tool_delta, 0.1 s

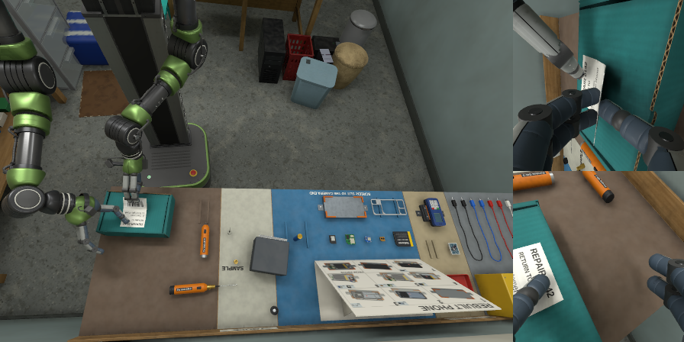R -348 849 139, 56 67 -49, -42 -28 -86, 95, tips 0 -57 145, 12 56 147, -12 55 147. L -305 853 260, -1 57 -82, 2 82 57, 0, tips 0 7 145, 12 -6 146, -12 -6 146. Base. Camera 958, 11 91 41, 99 -12 0

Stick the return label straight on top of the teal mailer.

R495495509500500500499t500500500i500500500m500500500 L500504500500500500500t500496498i500505498m500506497 B500500500
